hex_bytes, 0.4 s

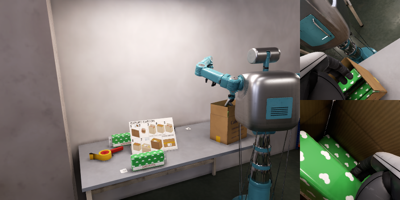R 771 567 1908, 27 87 -42, -48 50 72, 54, tips 15 13 124, 21 81 125, 4 82 125. L 562 275 1941, -19 94 29, -50 -34 79, 68, tips 15 -6 124, 21 -88 126, 4 -89 126. Base. Camera 1607, -1 21 98, 100 5 0

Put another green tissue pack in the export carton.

7F68C39FB80080080097B8008008008008008008008008008008008008008008004AC800800800800800800800800800800800800
